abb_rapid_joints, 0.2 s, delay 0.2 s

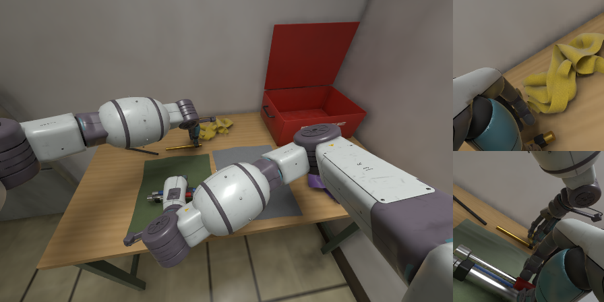R joints 94 20 -106 126 2 -112 110, 564 73 868, 43 -6 -90, 89 -13 43, 12, tips 22 41 153, 30 72 154, 6 73 153. L joints 107 23 -101 82 47 -62 76, 874 -2 849, 0 0 -100, -100 -3 0, 30, tips 21 -33 153, 30 -83 155, 6 -83 154. Torso joints 459. Base. Head -12 45. Camera 207 -17 1419, 69 -15 -71, -21 -98 0
T_ROB_R: MoveAbsJ [93.6,19.6,-106.4,126.2,2.2,-112.4,110.0], vmax, fine, tool0;
T_ROB_R: g_MoveTo 11.8;
T_ROB_R: Set_thumb [22.0,40.6,153.3];
T_ROB_R: Set_index [30.0,72.5,154.3];
T_ROB_R: Set_middle [5.6,73.2,153.2];
T_ROB_L: MoveAbsJ [106.8,23.0,-100.6,81.6,46.7,-61.7,76.3], vmax, fine, tool0;
T_ROB_L: g_MoveTo 29.8;
T_ROB_L: Set_thumb [21.4,-32.9,153.2];
T_ROB_L: Set_index [29.7,-83.0,154.7];
T_ROB_L: Set_middle [5.7,-83.1,154.3];
Set_torso [458.6];
Set_base [0.0,0.0,0.0];
Set_head [-12.1,45.0];

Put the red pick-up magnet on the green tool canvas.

T_ROB_R: MoveAbsJ [92.0,17.7,-108.5,123.3,-0.7,-112.0,111.3], vmax, fine, tool0;
T_ROB_R: g_MoveTo 0.0;
T_ROB_R: Set_thumb [23.0,57.0,148.3];
T_ROB_R: Set_index [29.8,62.5,150.7];
T_ROB_R: Set_middle [6.0,66.9,150.2];
T_ROB_L: MoveAbsJ [106.5,22.8,-100.7,81.3,46.5,-61.4,76.4], vmax, fine, tool0;
T_ROB_L: g_MoveTo 30.1;
T_ROB_L: Set_thumb [20.9,-32.4,153.2];
T_ROB_L: Set_index [29.6,-83.4,154.8];
T_ROB_L: Set_middle [5.6,-82.8,154.3];
Set_torso [459.7];
